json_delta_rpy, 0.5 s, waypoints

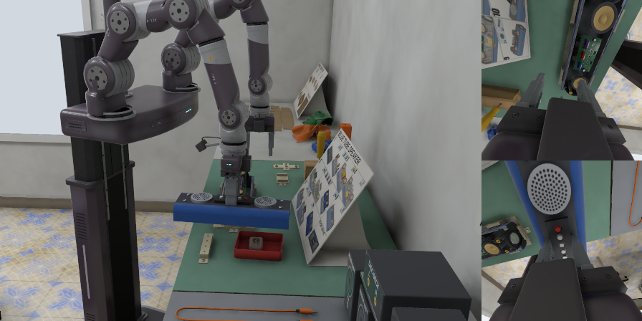R 416 -167 176, 0 0 -100, 25 -97 0, 38. L 350 185 188, 0 0 -100, -94 -35 0, 66. Base. Camera 909 -1261 697, -37 87 -33, 92 40 1

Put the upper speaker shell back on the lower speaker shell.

{"right": {"position": {"x": -1.3, "y": 0.8, "z": 1.4}, "rotation": {"roll": -0.1, "pitch": -0.1, "yaw": 0.0}, "grip": 0.29}, "left": {"position": {"x": -1.4, "y": 0.8, "z": 0.3}, "rotation": {"roll": -0.1, "pitch": -0.1, "yaw": 0.0}}, "base": {"forward": -9.8, "left": 14.7, "turn_left": -0.1}}
